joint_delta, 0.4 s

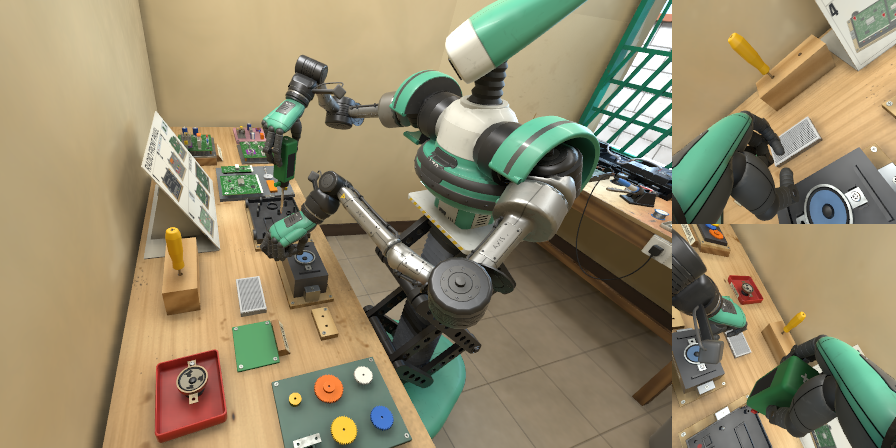R joints 56 56 -32 125 72 -86 19, 449 -163 285, 0 0 -100, 82 57 0, 36, tips 15 19 124, 23 70 125, 6 70 124, -10 43 56, -22 42 51. L joints 61 26 -74 109 25 -89 73, 480 1 101, 0 0 -100, -100 1 0, 8, tips 17 -30 106, 18 -64 108, 6 -43 74, -10 -40 66, -22 -39 60. Torso joints 266. Base. Camera 634 612 630, -34 -76 -55, -93 34 12

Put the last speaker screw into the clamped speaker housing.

R503499500500501498500485t503537487i499481494m499484494r500499500l500500500 L527557534407563601415501t500501500i500500500m500500500r500500500l500500500 B500500500
